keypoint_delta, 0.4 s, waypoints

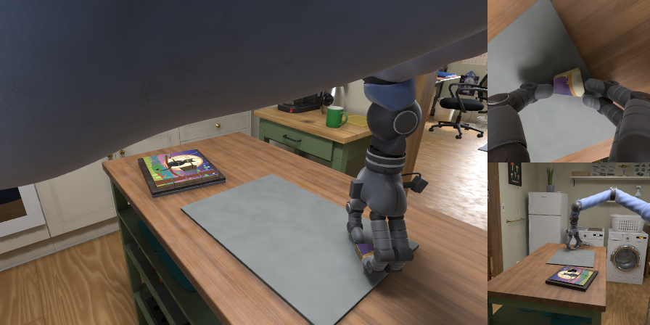R 236 379 452, 0 100 -2, 7 -2 -100, 50, tips 0 -37 160, 15 36 161, -15 35 161. Base. Camera 403, 0 39 92, 100 0 0

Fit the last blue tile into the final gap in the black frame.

R500500500500500490500501511t500505498i500494499m500495499 B500500500
